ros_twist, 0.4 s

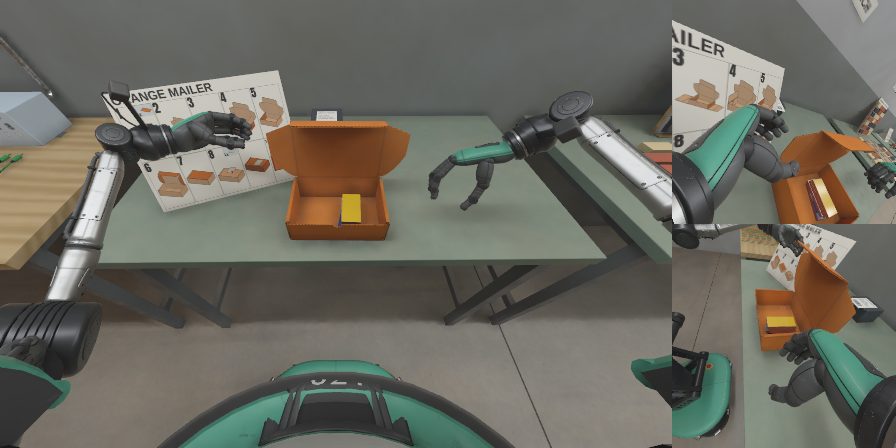R 456 -251 981, -37 23 -90, 51 86 1, 49, tips 15 15 124, 22 79 125, 4 79 125, -12 80 122, -28 99 105. L 592 217 1049, 0 -95 -31, -100 1 -3, 49, tips 15 -14 124, 21 -79 125, 4 -79 125, -13 -80 121, -27 -82 109. Base. Head 0 48. Camera 112 0 1337, 61 0 -79, 0 -100 0

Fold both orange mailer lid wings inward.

right_twist: {linear: {x: 0.077, y: -0.133, z: 0.059}, angular: {x: 0.54, y: 0.56, z: -0.90}}
right_gripper: {position: 0.049}
right_thumb: {thumb_x: 0.000, thumb_y: 0.000, thumb_z: 0.000}
right_index: {index_x: 0.000, index_y: 0.000, index_z: 0.000}
right_middle: {middle_x: 0.000, middle_y: 0.000, middle_z: 0.000}
right_ring: {ring_x: 0.000, ring_y: 0.000, ring_z: 0.000}
right_little: {little_x: 0.001, little_y: -0.011, little_z: 0.005}
left_twist: {linear: {x: 0.045, y: 0.001, z: -0.074}, angular: {x: -0.08, y: 0.06, z: 0.02}}
left_gripper: {position: 0.050}
left_thumb: {thumb_x: 0.000, thumb_y: 0.000, thumb_z: 0.000}
left_index: {index_x: 0.000, index_y: 0.000, index_z: 0.000}
left_middle: {middle_x: 0.000, middle_y: 0.000, middle_z: 0.000}
left_ring: {ring_x: 0.000, ring_y: 0.000, ring_z: 0.000}
left_little: {little_x: 0.000, little_y: 0.000, little_z: 0.000}
cmd_vel: {linear: {x: 0.000, y: 0.000}, angular: {z: 0.000}}
head: {pan: 0.00, tilt: 0.00}
